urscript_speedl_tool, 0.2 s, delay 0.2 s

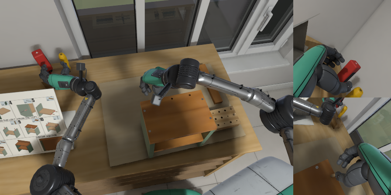R 21 608 367, 0 100 -1, -74 1 67, 15, tips 15 32 124, 24 62 125, 6 62 125, -10 41 66, -22 39 59. L -377 652 527, -45 21 87, 89 13 43, 52, tips 15 -13 124, 21 -80 125, 4 -81 125, -13 -81 121, -27 -82 109. Base. Camera 880, 1 87 50, 100 -1 0

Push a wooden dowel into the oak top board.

speedl(in_tool([0.003, 0.001, 0.049, 0.00, 0.00, 0.00]), a=5) # right
rq_move(214) # right
set_thumb([0.000, 0.000, 0.000]) # right
set_index([0.000, 0.000, 0.000]) # right
set_middle([0.000, 0.000, 0.000]) # right
set_ring([0.000, 0.000, 0.000]) # right
set_little([0.000, 0.000, 0.000]) # right
speedl(in_tool([0.000, 0.000, 0.000, 0.00, 0.00, 0.00]), a=5) # left
rq_move(117) # left
set_thumb([0.000, 0.000, 0.000]) # left
set_index([0.000, 0.000, 0.000]) # left
set_middle([0.000, 0.000, 0.000]) # left
set_ring([0.000, 0.000, 0.000]) # left
set_little([0.000, 0.000, 0.000]) # left
set_base([0.000, 0.000, 0.00])
